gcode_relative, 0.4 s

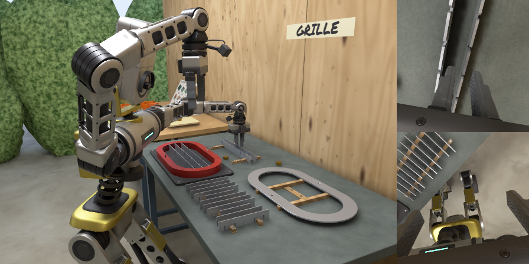R 315 -131 424, 0 0 -100, 0 -100 0, 110. L 369 641 47, 0 0 -100, 83 56 0, 21. Base. Camera 495 -958 569, -21 94 -27, 98 20 -4

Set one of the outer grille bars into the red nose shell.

T2 G91 G1 X0.0 Y0.0 Z-14.9
